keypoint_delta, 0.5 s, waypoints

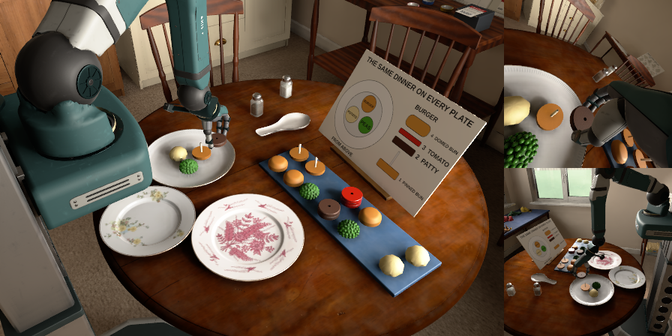R -99 736 980, 1 100 0, 41 0 91, 48, tips 15 14 124, 24 77 125, 7 78 125. Base. Camera 817, 0 65 76, 100 0 0

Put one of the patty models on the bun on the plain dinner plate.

R477501517507499513490499488t501514498i499493499m500492498 B500500500
